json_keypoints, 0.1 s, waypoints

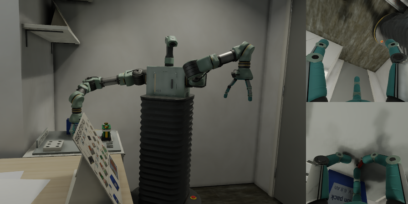R 418 -480 22, 0 0 -100, 55 -84 0, 30, tips 0 -23 133, 20 11 132, -20 12 132. L 330 500 334, 0 0 -100, 0 -100 0, 142, tips 0 82 147, 71 -41 147, -71 -41 147. Base. Camera 1740 537 470, -93 -35 -13, -36 93 3
{"right": {"points": [418.1, -480.0, 141.6, 403.9, -458.9, 21.7, 431.5, -500.8, 21.6], "thumb": [0.0, -23.2, 132.8], "index": [19.9, 11.3, 132.5], "middle": [-20.1, 11.5, 132.5]}, "left": {"points": [330.4, 499.9, 453.8, 330.2, 419.0, 333.7, 330.2, 581.1, 333.9], "thumb": [0.0, 82.0, 146.6], "index": [71.1, -41.0, 146.5], "middle": [-71.1, -41.0, 146.5]}, "base": [0.0, 0.0, 0.000]}

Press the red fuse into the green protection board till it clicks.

{"right": {"points": [418.1, -480.1, 139.2, 404.0, -459.2, 19.2, 431.5, -501.1, 19.2], "thumb": [0.0, -23.4, 133.1], "index": [20.3, 11.1, 133.0], "middle": [-20.5, 11.3, 133.0]}, "left": {"points": [330.4, 501.1, 453.4, 330.2, 420.0, 333.5, 330.3, 582.1, 333.3]}, "base": [0.1, 0.1, 0.000]}
